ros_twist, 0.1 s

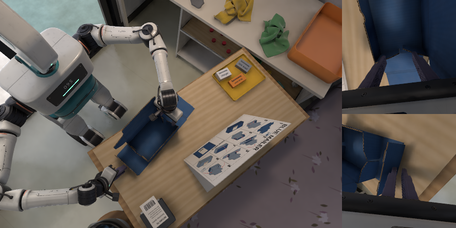R 518 -156 50, 5 50 -86, 4 -86 -50, 13. L 554 167 93, 2 0 -100, -100 9 -2, 69. Base. Camera 698 -98 1113, -13 27 -95, 82 57 5

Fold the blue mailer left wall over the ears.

right_twist: {linear: {x: 0.005, y: 0.034, z: -0.020}, angular: {x: -0.08, y: -0.02, z: 0.00}}
right_gripper: {position: 0.014}
left_twist: {linear: {x: 0.000, y: 0.000, z: 0.000}, angular: {x: 0.00, y: 0.00, z: 0.00}}
left_gripper: {position: 0.069}
cmd_vel: {linear: {x: 0.000, y: 0.000}, angular: {z: 0.00}}
